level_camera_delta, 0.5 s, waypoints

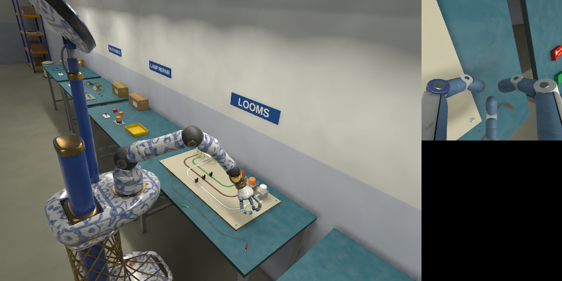R 287 931 1017, 51 79 -33, -15 -30 -94, 23, tips 0 -20 133, 17 9 132, -17 10 133. Base. Camera 1022, 3 46 89, 100 -6 0

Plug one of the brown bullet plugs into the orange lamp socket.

R486522408503567504499t500500500i500500499m501500500 B500500500
